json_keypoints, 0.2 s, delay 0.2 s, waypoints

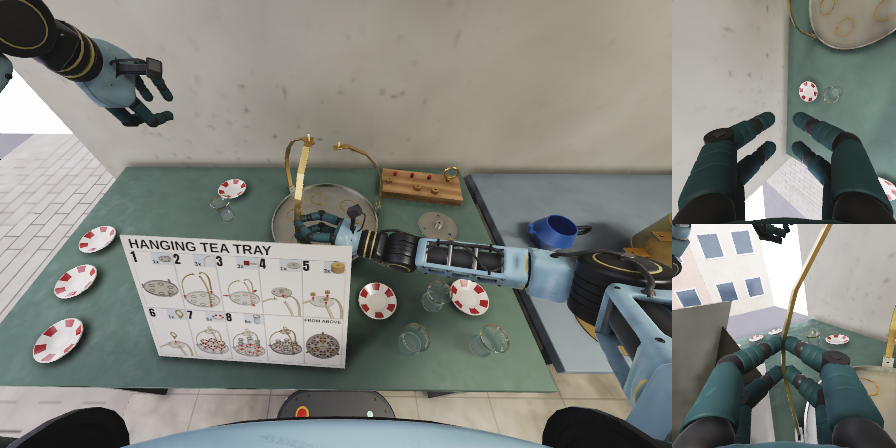R 460 76 192, 29 96 0, 94 -29 -19, 0, tips 19 -7 130, 19 6 131, -19 6 131, -19 -7 130. L 580 329 407, 65 0 -76, -76 0 -65, 17, tips 19 17 131, 19 -17 131, -19 -17 131, -19 17 131. Base. Head 0 52. Camera 129 1 634, 61 0 -79, 0 -100 0
{"right": {"points": [425.4, -38.4, 192.6, 450.8, 79.3, 194.0, 469.6, 73.5, 190.3], "thumb": [18.8, -7.1, 130.2], "index": [18.6, 6.1, 131.1], "middle": [-18.6, 5.9, 131.0], "ring": [-18.6, -7.3, 130.5]}, "left": {"points": [502.6, 329.1, 498.3, 565.9, 329.2, 394.7, 594.4, 329.1, 418.8], "thumb": [18.6, 16.5, 131.2], "index": [18.6, -17.1, 131.3], "middle": [-18.6, -16.6, 131.3], "ring": [-18.6, 16.7, 131.4]}, "base": [0.0, 0.0, 0.000], "head": [-0.001, 0.909]}

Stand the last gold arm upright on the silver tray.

{"right": {"points": [419.6, -35.0, 187.8, 450.6, 81.4, 189.1, 469.1, 74.8, 185.3], "thumb": [18.8, 15.0, 117.5], "index": [18.6, -30.9, 100.7], "middle": [-18.6, -31.0, 100.1], "ring": [-18.6, 27.7, 103.8]}, "left": {"points": [503.0, 328.9, 498.8, 565.5, 329.4, 394.7, 594.4, 329.1, 418.9], "thumb": [18.6, 17.4, 131.1], "index": [18.6, -17.5, 130.3], "ring": [-18.6, 16.7, 131.5]}, "base": [-0.2, -0.6, -0.001], "head": [0.001, 0.917]}
